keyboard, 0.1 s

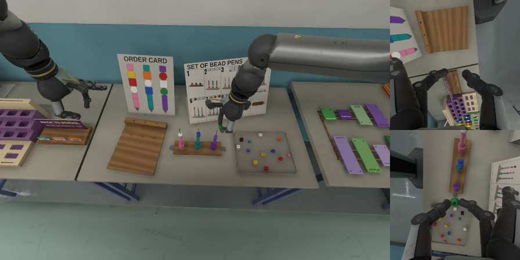R 104 553 354, -20 98 -6, -17 2 98, 14, tips 0 -17 144, 23 91 138, 0 15 146, -23 92 137. L -362 430 336, 1 100 0, -33 0 -94, 27, tips 0 23 144, 23 -100 131, 0 -22 146, -23 -102 129. Base. Head 2 59. Camera 764, 0 86 52, 100 0 0

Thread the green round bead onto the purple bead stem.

R> x14
